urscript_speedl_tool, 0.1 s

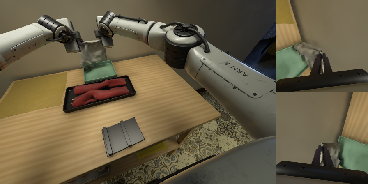R -220 239 665, -43 50 75, 18 86 -48, 10. L -325 239 625, -13 50 85, -18 -86 48, 10. Base. Head -20 46. Camera 436, 0 72 70, 100 0 0

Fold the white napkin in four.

speedl(in_tool([-0.019, -0.087, -0.119, -0.11, 0.03, 0.04]), a=5) # right
rq_move(243) # right
speedl(in_tool([-0.021, 0.081, -0.112, 0.15, 0.01, -0.03]), a=5) # left
rq_move(243) # left
set_base([0.000, 0.000, 0.00])
set_head([0.00, 0.00])
